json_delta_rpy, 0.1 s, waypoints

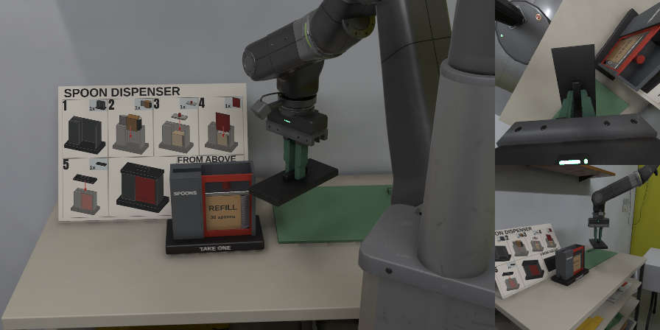R 388 388 189, 1 0 -100, 28 96 0, 13. Base. Camera -593 -61 715, 79 44 -43, 49 -87 0

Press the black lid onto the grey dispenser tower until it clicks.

{"arm": {"position": {"x": -67.6, "y": 59.6, "z": 27.7}, "rotation": {"roll": 0.1, "pitch": 0.6, "yaw": -26.7}, "grip": 0.00}, "base": {"forward": -0.2, "left": -0.4, "turn_left": 0.0}}
